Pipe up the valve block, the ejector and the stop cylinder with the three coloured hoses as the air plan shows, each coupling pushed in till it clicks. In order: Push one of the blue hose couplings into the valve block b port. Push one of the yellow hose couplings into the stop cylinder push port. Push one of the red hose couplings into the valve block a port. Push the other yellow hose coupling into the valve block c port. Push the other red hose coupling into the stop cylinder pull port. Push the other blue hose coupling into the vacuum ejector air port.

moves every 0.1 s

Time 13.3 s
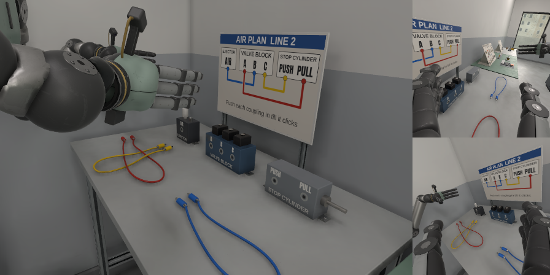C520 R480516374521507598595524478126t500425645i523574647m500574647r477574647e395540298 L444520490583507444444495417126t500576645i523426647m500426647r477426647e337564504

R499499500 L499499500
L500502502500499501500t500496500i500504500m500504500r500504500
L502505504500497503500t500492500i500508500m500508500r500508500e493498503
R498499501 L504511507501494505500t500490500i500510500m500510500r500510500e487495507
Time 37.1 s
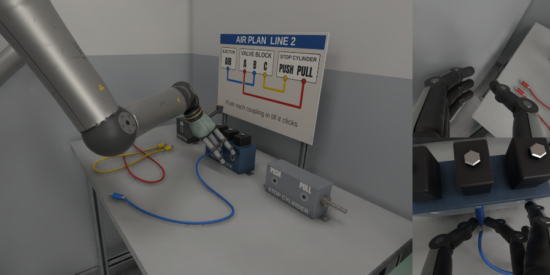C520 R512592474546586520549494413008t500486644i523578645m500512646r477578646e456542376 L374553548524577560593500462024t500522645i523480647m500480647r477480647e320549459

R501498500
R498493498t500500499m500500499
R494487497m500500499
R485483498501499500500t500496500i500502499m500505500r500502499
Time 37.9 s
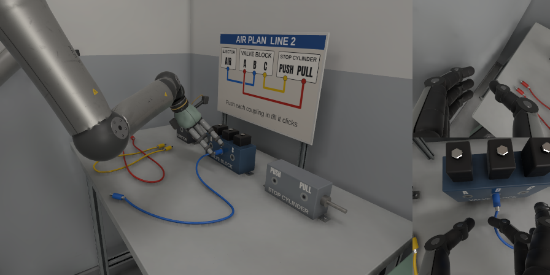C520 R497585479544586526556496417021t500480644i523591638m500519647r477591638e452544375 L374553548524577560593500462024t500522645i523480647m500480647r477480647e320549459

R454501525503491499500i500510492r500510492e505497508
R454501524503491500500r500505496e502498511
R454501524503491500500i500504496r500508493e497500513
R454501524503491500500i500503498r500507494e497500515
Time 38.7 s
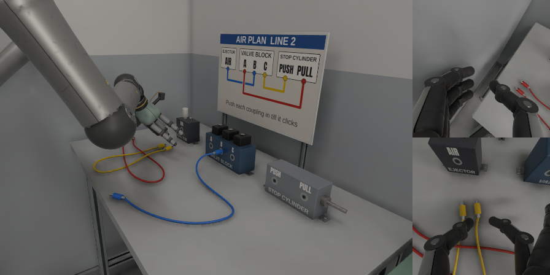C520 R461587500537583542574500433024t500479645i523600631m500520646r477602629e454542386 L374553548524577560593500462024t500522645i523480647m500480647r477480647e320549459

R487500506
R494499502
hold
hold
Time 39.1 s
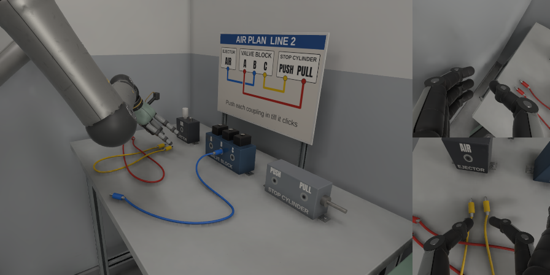C520 R457587502537582544576501435024t500478645i523602629m500520646r477603629e454542387 L374553548524577560593500462024t500522645i523480647m500480647r477480647e320549459

R508509503
R516520506500501501500
R519527507500502501500
R516528507
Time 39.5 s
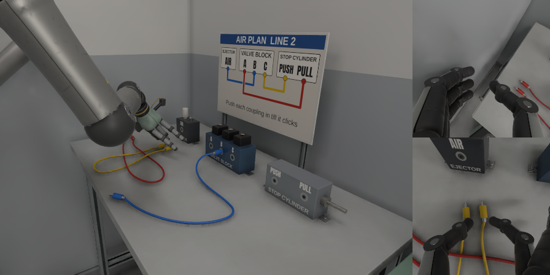C520 R463594504536583543575502434024t500478645i523602629m500520646r477603629e452542389 L374553548524577560593500462024t500522645i523480647m500480647r477480647e320549459

R510524504500501500500e501498508
R503518500
R500509498
hold
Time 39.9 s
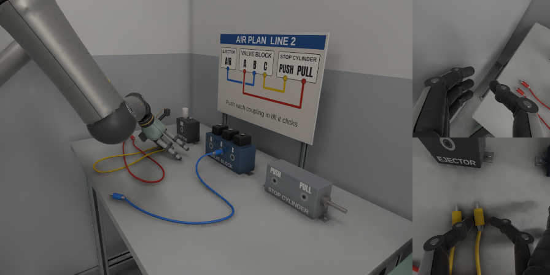C520 R466603505537583542574502433024t500478645i523602629m500520646r477603629e453541391 L374553548524577560593500462024t500522645i523480647m500480647r477480647e321549459

R499499499
hold
Rt500501500m500499500
R499500499t500504500m500495500
R499501499
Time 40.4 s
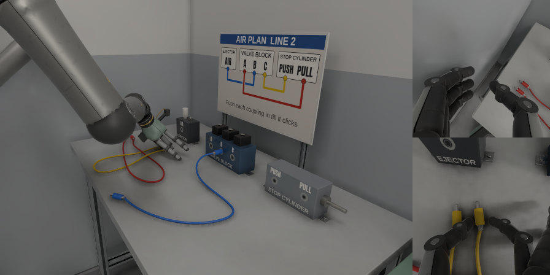C520 R465603505537583543574502433021t500480645i523602629m500518646r477603629e453541391 L374553548524577560593500462024t500522645i523480647m500480647r477480647e321549459

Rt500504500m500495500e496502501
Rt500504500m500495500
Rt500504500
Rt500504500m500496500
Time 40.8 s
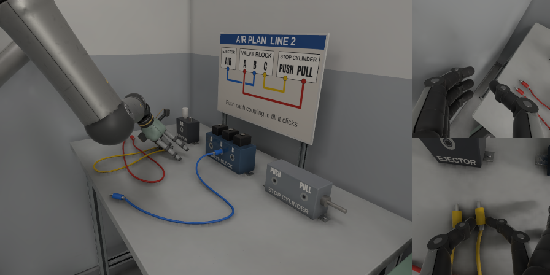C520 R465603505537583543574502433013t500483645i523602629m500514647r477603629e452542391 L374553548524577560593500462024t500522645i523480647m500480647r477480647e321549459

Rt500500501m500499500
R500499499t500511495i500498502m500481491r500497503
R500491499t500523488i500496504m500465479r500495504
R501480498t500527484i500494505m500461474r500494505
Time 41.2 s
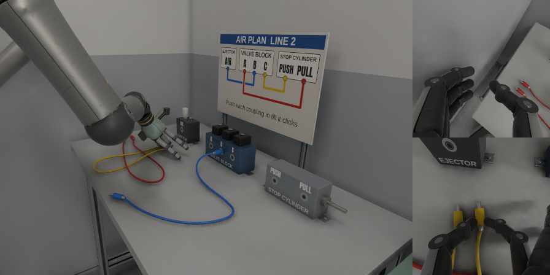C520 R465600505537583543574502433008t500485644i523600631m500511645r477599632e452542390 L374553548524577560593500462024t500522645i523480647m500480647r477480647e321549459

R503467495t500521489i500494505m500470482r500494505
R506461489500501499500t500512495i500494505m500486493r500494505
R516468476500502499500t500513495i500494505m500484492r500493505
R525481463500503499500t500495503i500507494m500509505r500507494
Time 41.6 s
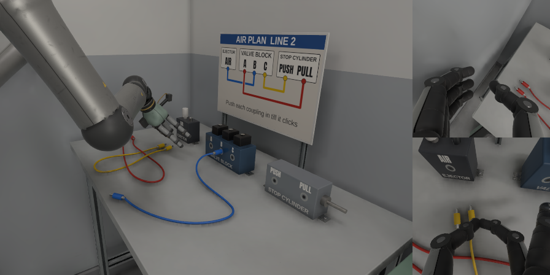C520 R470587498538582542573501432000t500490643i523594637m500503642r477592637e452543385 L374553548524577560592500462024t500522645i523480647m500480647r477480647e321549459

R531489456499504499500t500498503i500508493m500505505
R532493454499504499500t500500502m500503504
R526496462500504500500t500503501m500499502
R512498481500502500500t500504500m500496500
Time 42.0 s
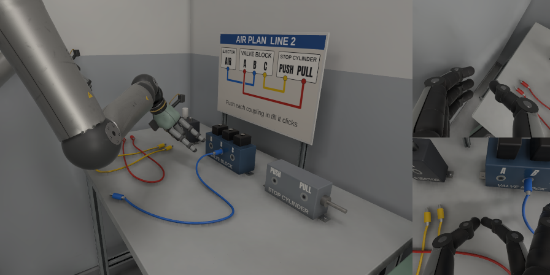C520 R482584481540583540569501428000t500490645i523599632m500507647r477602630e451545369 L374553548524576560592500462024t500522645i523480647m500480647r477480647e321549459

Rt500505500m500497500
R499499501t500509496i500502498m500485493r500499501
Rt500521488i500499500m500468479r500495504
Rt500515492i500492506m500476486r500494505
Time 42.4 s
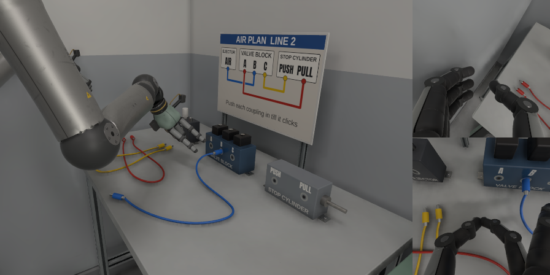C520 R482584481540583539569500428000t500493644i523597634m500504646r477600631e450545368 L374553548524577560593500462024t500522645i523480647m500480647r477480647e321549459

Rt500508496i500492506m500486493r500494505
R494500504t500504497i500497502m500490494r500497502
R486501512500498500500t500495499i500504497m500502498r500502499
R477503521500497500500t500486500i500511491m500515500r500506495
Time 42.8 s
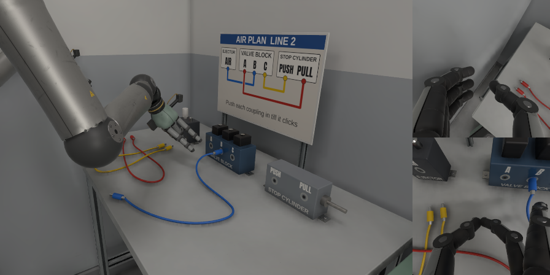C520 R478585484540583540570500429000t500490644i523589640m500506645r477598633e451545370 L374553548524577560593500462024t500522645i523480647m500480647r477480647e321549459

R468504529501496500500t500484501m500518501r500506495
R464504531501496500500t500488501
R466504529501496501500i500506495m500507501r500504496
R473503523m500502500r500504496
